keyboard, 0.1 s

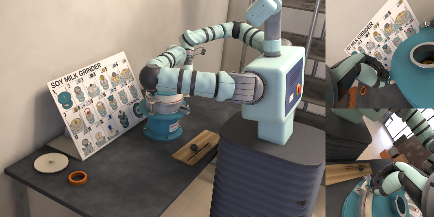R 151 713 1636, 0 100 0, -6 0 -100, 27, tips 13 20 105, 20 59 106, 5 58 105. L -11 713 1551, 1 100 1, 97 -1 -23, 27, tips 13 -19 104, 20 -58 106, 5 -59 106. Base. Camera 978, 2 46 89, 100 -5 0

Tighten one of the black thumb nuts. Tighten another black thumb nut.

R> e6 x16 thumb 0 3 -1 index -1 -3 -1 middle 0 -2 -1 L> e6 x16 middle 0 -1 -1
